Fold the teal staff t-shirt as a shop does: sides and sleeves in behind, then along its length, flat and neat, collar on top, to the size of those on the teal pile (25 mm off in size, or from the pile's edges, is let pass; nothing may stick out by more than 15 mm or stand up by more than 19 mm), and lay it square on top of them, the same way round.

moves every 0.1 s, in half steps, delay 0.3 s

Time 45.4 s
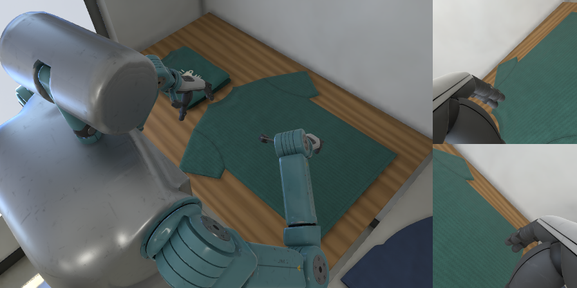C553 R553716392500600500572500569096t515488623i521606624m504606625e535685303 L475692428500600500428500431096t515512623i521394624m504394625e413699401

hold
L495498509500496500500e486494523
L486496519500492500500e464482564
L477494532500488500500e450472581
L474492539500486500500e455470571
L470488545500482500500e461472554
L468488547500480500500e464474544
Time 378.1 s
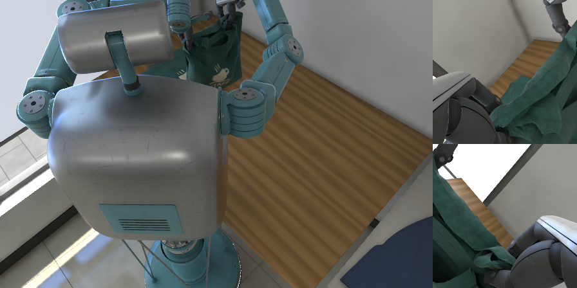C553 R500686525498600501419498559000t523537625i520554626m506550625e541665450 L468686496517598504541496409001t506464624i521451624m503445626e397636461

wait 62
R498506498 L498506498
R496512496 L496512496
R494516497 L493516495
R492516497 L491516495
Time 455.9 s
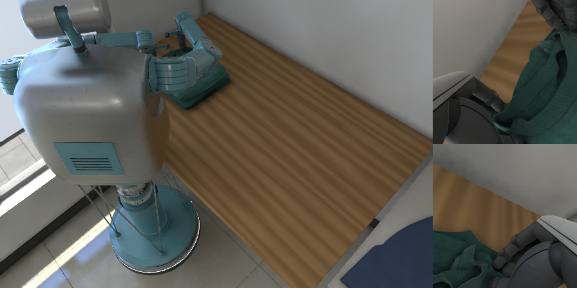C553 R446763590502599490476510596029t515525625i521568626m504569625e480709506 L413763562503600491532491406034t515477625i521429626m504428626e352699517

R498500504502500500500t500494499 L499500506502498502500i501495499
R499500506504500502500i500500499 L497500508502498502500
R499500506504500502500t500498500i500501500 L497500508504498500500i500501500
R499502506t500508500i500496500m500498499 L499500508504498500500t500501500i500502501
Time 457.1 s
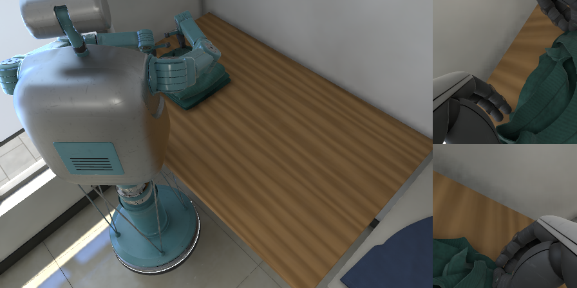C553 R445762593502600495475506597007t516541620i521562623m504564623e479709506 L412762565502600495535495407051t515487625i521421626m504421626e353699517

Rt500496502
R500494500t500497501 L498496500
R500482500t500497501 L498484500t500497499
R500472500 L500472500
R500464500t500498501m500500501 L502464500
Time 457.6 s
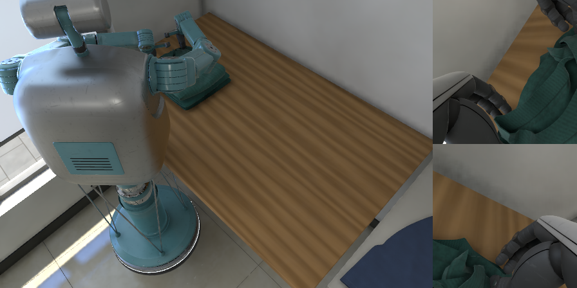C553 R445762593502600495475506597015t516534623i521565624m504563624e479709506 L412762565502600495535495407049t515485625i521421626m504421626e353699517

R500464500t500494501i501502501m500504501 L502464500t500502500e497478508
R500468500t500489501i501507501m500510501e515484505 L500468500e497478508
R500478500t500487500i500509501m500512500 L500478498
R500488500 L500488500
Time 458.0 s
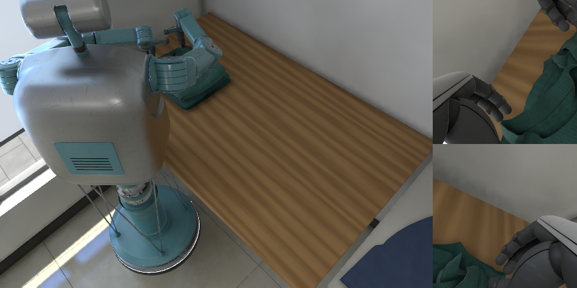C553 R445756593502600495475506597018t515532624i521565625m504563625e481707506 L412756565502600495535495407046t515482624i521421626m504421626e351696519

Ri500504500
R500500500
hold
hold
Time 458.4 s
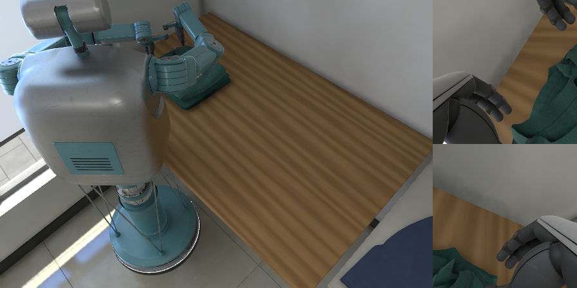C553 R445752593502600495475506597042t515519624i521575626m504575625e482705507 L412752565502600495535495407048t515484624i521421626m504421626e351694519

hold
R504494496500494500500t500503500i500497500m500498500 L501496492500498498500t500498501i500503500m500503500
R507488489500488500500t500508500i500492500m500492500 L502490484500498496500t500493501i500508500m500508500
R511484485500486500500t500512500i500487500m500488500 L504484480500498496500t500488500i500513500m500512500
R512482483498484500500t500511500i500488500m500488500 L506480475500498496500t500488500i500513500m500513500
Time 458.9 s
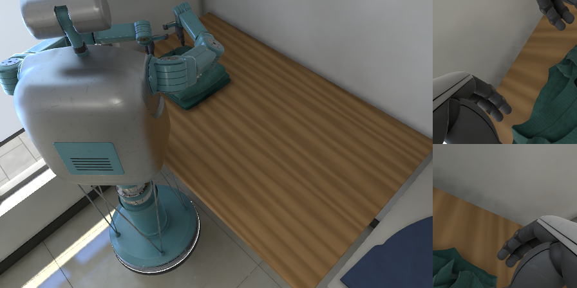C553 R445752593502600495474506596042t515518624i521575626m504575625e483705507 L412752564502600495536495407048t515484624i521422626m504422626e351694519

R512480481498482500500t500509500i500494500m500495500 L507478471497496494500t500488500m500512500
R516476480498480498500t500503500i500496500m500495500 L507478469497496494500t500496500i500507500m500506500
R516474478498478498500t500503500 L507476467499496494500t500496500m500504500
R516472478498478500500t500505498i499494498m500497499 L507474465499496494500t500497499i500504499m500502499
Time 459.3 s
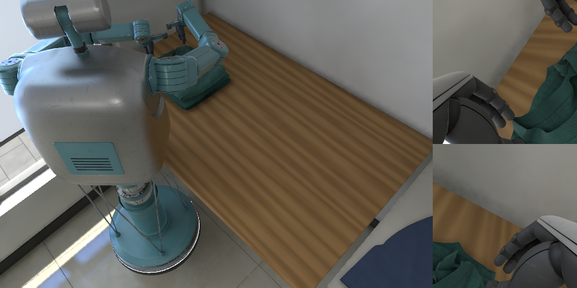C553 R448748589503600494463506593017t515531624i521562626m504563625e487704505 L413748559506600495537493407021t515472625i521436626m504436626e349693520

R516474476496478500500t500501500i500500499m500499500 L507474465497496492500t501490497i499507497m500504498
R516474476496476498500i500501500 L507474465497496492500t500498500i500500499m500500499
R516474478498478498500 L507476465499498494500i500498501
R516476478498480500500 L509476467499498494500m500498501e498492502
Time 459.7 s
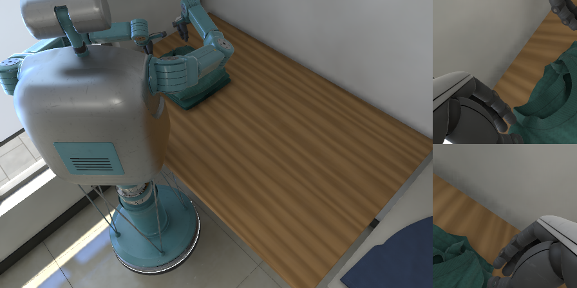C553 R451743585504600493449508585009t516535623i521557624m504560625e492702503 L415743552511599494539490409010t515466624i521442625m504440625e347693520

R516478478498480500500 L507478471497496494500e500488502
R512480481498482498500 L505480473497496494500e498482504
R511484485498486498500 L504484478e498482504
R509488489498488500500 L504486482500498496500e500482504
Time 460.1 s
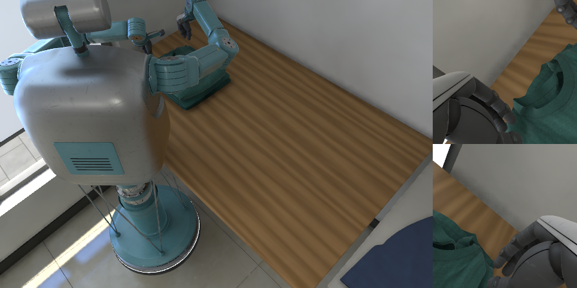C553 R454738580506600493436509576012t515533624i521560625m504560625e496700502 L417738546516599494541488410012t515466625i521440626m504439625e346692521

R505492493 L503492490
hold
hold
hold
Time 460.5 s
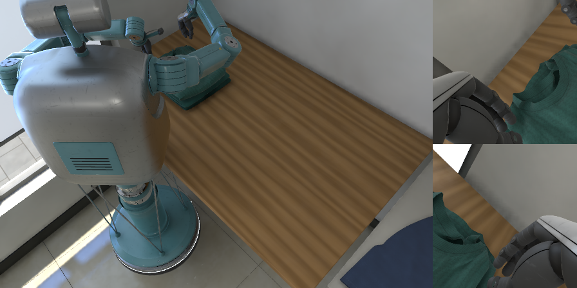C553 R456735577507599493430510571012t515533624i521560625m504560625e498699501 L418735542519598494542486410012t515466625i521440626m504439625e346689521

L500500500
R494504501500498500500 L499504506500502502500
R482512504502496500500 L496512518502504504500
R475520506502496502500 L493518529502506504500
R473522507502496502500 L493522531502508504500
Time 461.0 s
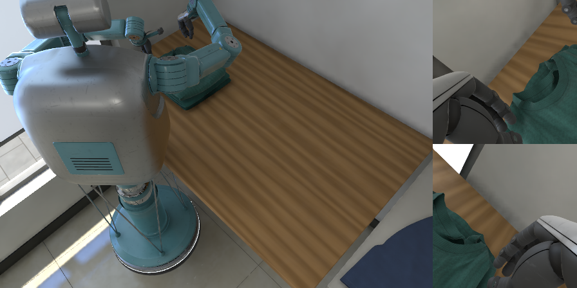C553 R456735577507599493430510570012t515533624i521560625m504560625e498699501 L418735542518598493542486410012t515466625i521440626m504439625e346689521

R472522505502496502500 L493522531502508504500
R470522505502494504500 L493520531502506504500
R470522505502494504500 L491520533502506504500
R473520507502496502500 L491520533504506504500
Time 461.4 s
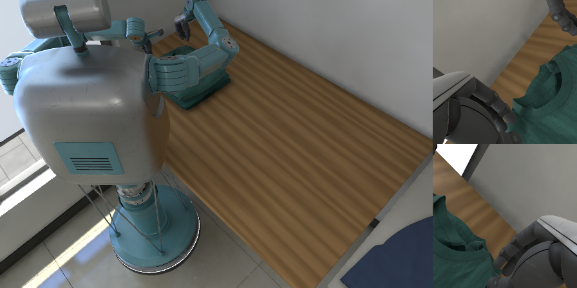C553 R450740579506600495427508568012t515533624i521560625m504560625e495701502 L416740549515599494537489408012t515466625i521440626m504439625e345689521

R472520505502496502500 L493520531505508506500
R472522505502496502500 L493520531503508506500
R472522505502494502500 L493522531502506504500
R473522507502494502500 L493522531502506504500
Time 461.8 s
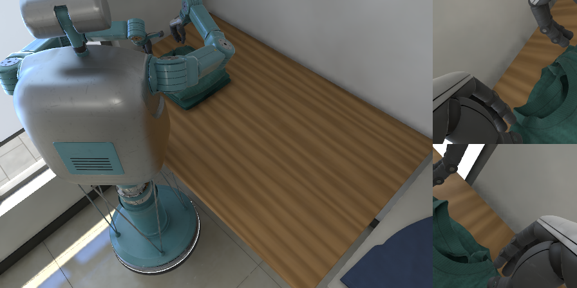C553 R444744580504600496425506566012t515533624i521560625m504560625e491703503 L414744556511599496533493406012t515466625i521440626m504439625e345690521

R478522504 L494522525
R488522503500498502500 L499522512502504502500e502502500
R496522502 L500524504
R498522502 L502524502
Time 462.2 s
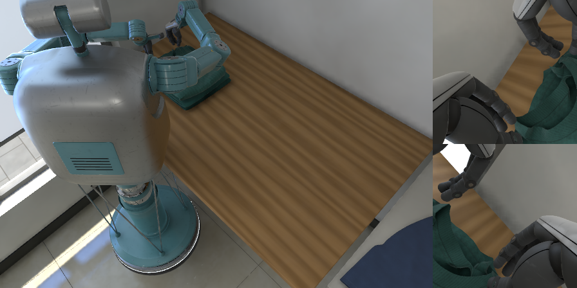C553 R439749581503600497423504563012t515533624i521560625m504560625e487705504 L413749561508600496530494405012t515466625i521440626m504439625e345691521

R500522500 L500526502
R500524500 L500524502
R500524502 L500524502
R500524502 L502524502
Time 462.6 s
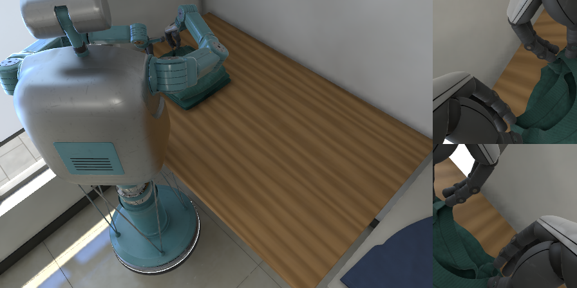C553 R438754581503600497422504563012t515533624i521560625m504560625e486707504 L413754562508600497529495404012t515466625i521440626m504439625e346693520

R500522502 L502524502
R498522500 L500524504
R498518502 L500520502
R496512504
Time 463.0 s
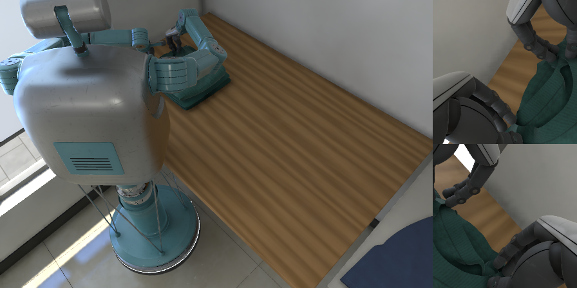C553 R438758582503600497422504563012t515533624i521560625m504560625e484709504 L413758562508600497529495404012t515466625i521440626m504439625e347696519

R495504507 L500504502
R495502507
R495502509 L500502502
R495502509t499501500
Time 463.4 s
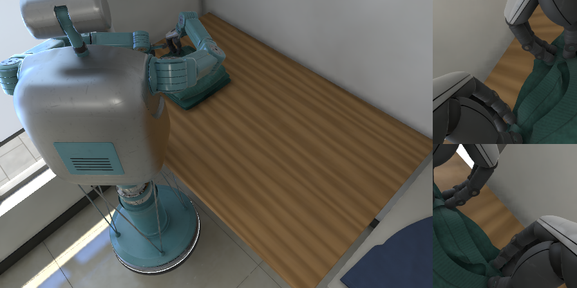C553 R438760582503600497422504563012t515533624i521560625m504560625e483709504 L413761563508600497529495404012t515466625i521440626m504439625e347697519

R495502507 Lt500501499i500500499
hold
hold
hold
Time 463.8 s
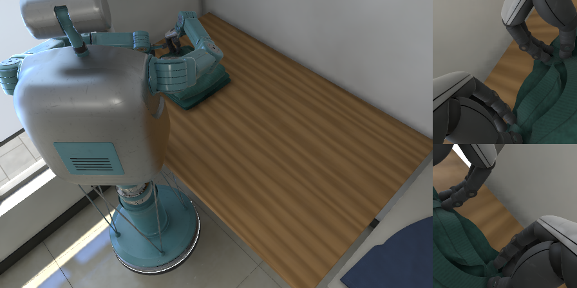C553 R437761584503600497422504563013t515532625i521560625m504560625e481709506 L413761563508600497529495404012t515467624i521440625m504439625e347697519

Rt500502500 Lt500496499i500502499m500502499
R500498500 L500498500t501487496i499507498m500504498
R500484500 L500484500t502478493i499513496m501507497
R500470500t500502499 L500470502t503479491i499513495m501507497
R500462502t500502499 L500462502t502486494i500510496
R502460500t500500499 L500460500t501491497i500508497m500503499e495474509
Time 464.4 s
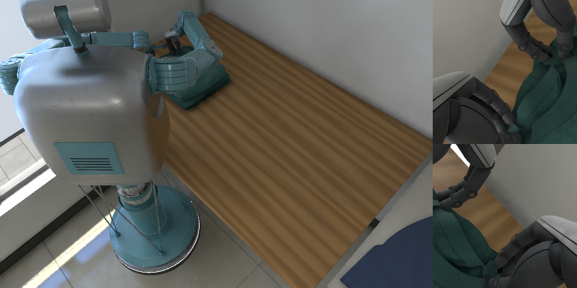C553 R437760584503600497422504563013t515533625i521560625m504560625e481708506 L413761563508600497529495404004t515461622i521443624m504442624e347697519

R500458500t500499500 L500458500t501496499i500505498m500501500
R502460498 L502460498t500499500i500503499m500500501
R517464486500500498500 L506464483498502496500t500501501i500502500
R534470475498500498500 L513470467493506493500t500503501i500501500m500499501
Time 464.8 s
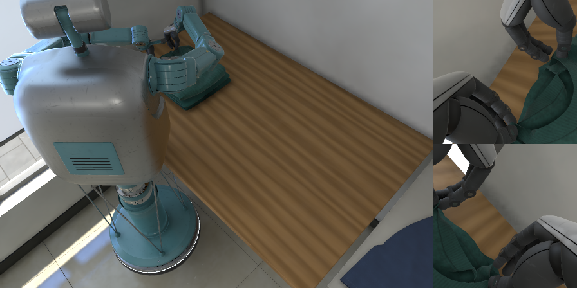C553 R437751584503600497422504563011t515534624i521560625m504560625e483706506 L413752563508600497529495404000t516456621i521443624m505444623e346692521

R541472468498498496500e548488481 L518472458493508491500t500504501
R541472468498498496500 L520474456493508491500t500503501
R543470468496498496500 L520474458493508491500t500503501i500499500
R543472468496498496500 L518474458493508491500
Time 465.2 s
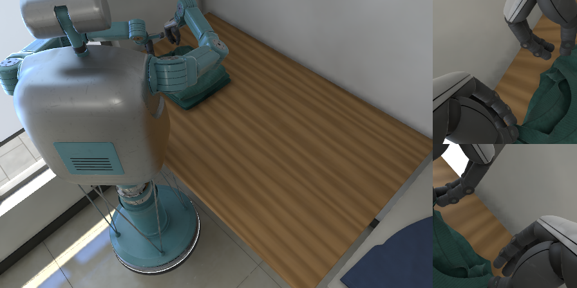C553 R441745581504600497422505563012t515533624i521560625m504560625e490704504 L415746558511599494526492404000t516459622i521443624m505444624e344690521

R543472468 L518472458493506491500t500502501e494492503
R541472466496498496500 L518474456493506491500t499505501i500497501m499496501e496490502
R541470466496498496500 L520474456493508491500
R541470468 L520474458493508491500
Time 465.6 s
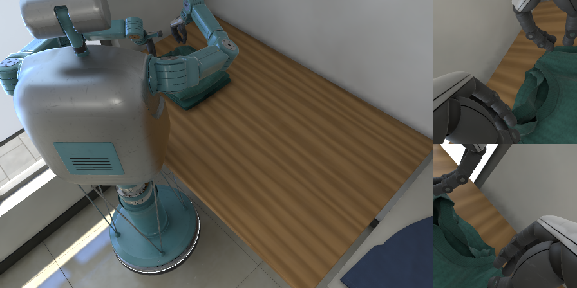C553 R450739574507600495422508561012t515533624i521560625m504560625e499702500 L419740549518598489520486403004t516462623i521443624m505443624e342689522

R543472468498498496500 L520474458493508491500m500499500
R543472468496498496500 L520474456493508491500
R541470468496498496500 L518474456493508491500
R541472468496498496500 L518474458493508491500
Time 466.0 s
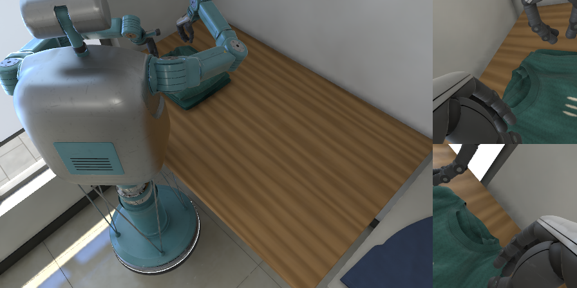C553 R459733567509599494421511561012t515533624i521560625m504560625e506699495 L423734540523596484514480403012t515466624i521440625m504440625e342688522

R541472468498498496500 L520474458491508491500
R543470468498498496500 L520474458493508491500
R543472468496498496500 L520474458493508491500
R541472468496498496500 L518474458493508491500e506494501
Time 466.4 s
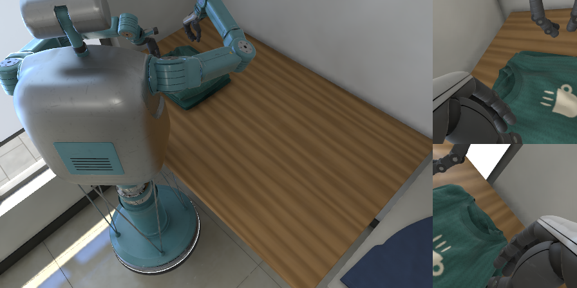C553 R469726559512599492421515559012t515533624i521560625m504560625e512696490 L428728530529593477506474404012t515467624i521440625m504440625e343689522

R541472468 L518472458493508491500
R541470468498498496500 L520472458493508491500
R543470468496498496500 L520474458493508491500
R539472470496498496500 L518476460493508491500
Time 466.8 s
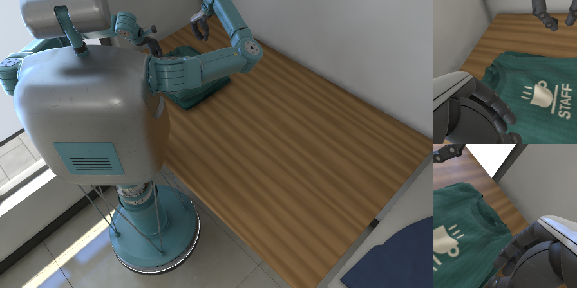C553 R476721553514598490420518558012t515533624i521560625m504560625e518692484 L432723522534590472499470405012t515467624i521440625m504440625e344688522

R524484482 L510486475
R509494491 L505494489
hold
hold
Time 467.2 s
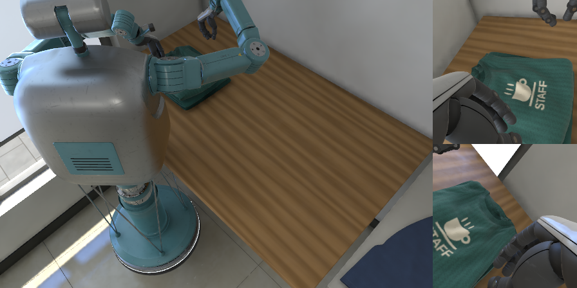C553 R485715547517598488420521556012t515533624i521560625m504560625e522689480 L436718513538586466492466406012t515467624i521440625m504440625e347688521

hold
R500518500504500504500t500494500i500506500m500506500 L510518501507504505500t500506500i500494500m500494500
R500538498507502507500t500488500i500511500m500512500 L520534502515508511500t500511500i500488500m500488500e524482500
R502550496507502509500t500487500i500513500m500513500 L528542501519510512500t500515500i500485500m500485500e532470499
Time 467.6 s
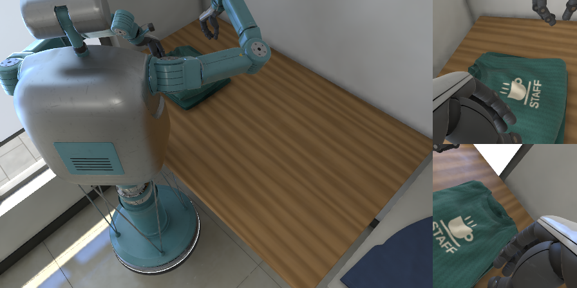C553 R485715546517598488420520556012t515533624i521560625m504560625e522689480 L436718513537586466492466406012t515467624i521440625m504440625e347688521

R502548496507500511500 L528542503519508512500e536476497
R500548496507500511500 L526544503519508512500e537492492
R500548496509502511500 L524544504519510512500
R502548496509502511500m500501500 L526542501519510512500e539514486
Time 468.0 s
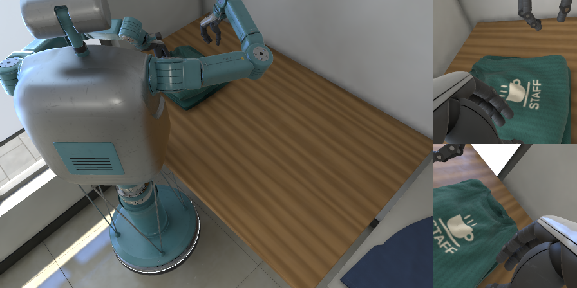C553 R485724546511599492419513558036t515521624i521573625m504573625e524692474 L441726514529592474489476404039t515480624i521426625m504426625e353684521

R501548494507502511500 L526542501519508512500e541520484
R502548496507500511500 L526544501519508512500e540526482
R500548496509500509500 L526544501519508512500e538532478
R500548496509502509500 L526544501519510510500e538536474
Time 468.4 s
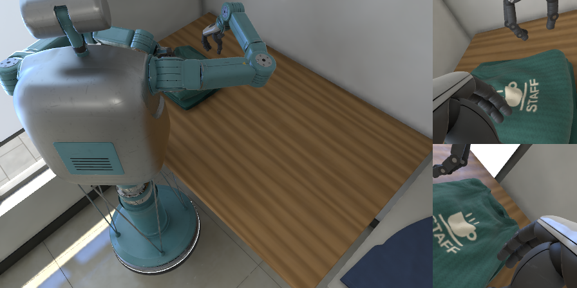C553 R485735545502600498419502559040t515520624i521574625m504574625e526694467 L446736515518598487483490402043t515482624i521424625m504424625e362686518

R500546496507502509500 L524542500517508510500e534536473
R502538498 L516534500511506507500e520534480
R500528500502500504500 L506526499e507530487
R498522500 L500522500e499526492
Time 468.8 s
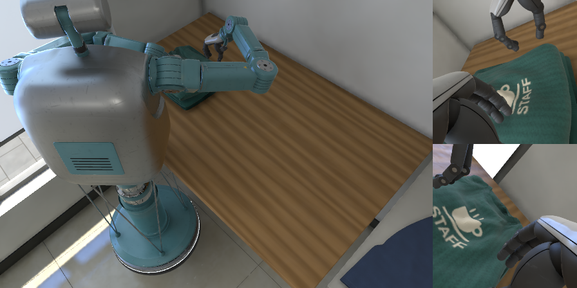C553 R485745544495600504420494560040t515520624i521574625m504575625e527696462 L451745515509600498478500403043t515482624i521424625m504424625e370693513

R500520498500500500500 L500520500e497524492
R502522498 L500520500e497526490
R502520500 L500520500e497524490
R500520500 L500522500e499524490
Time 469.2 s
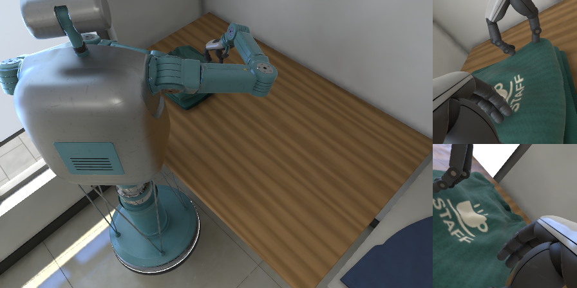C553 R484749544494600504420493559040t515520624i521574625m504575625e526698462 L451749515509600499477501403043t515482624i521424625m504424625e370699511

R500520500 L500522500e499524490
R500522500 L500520500e499524488
R500522500 L500520500e499524488
R500520498 L500520498e499524488
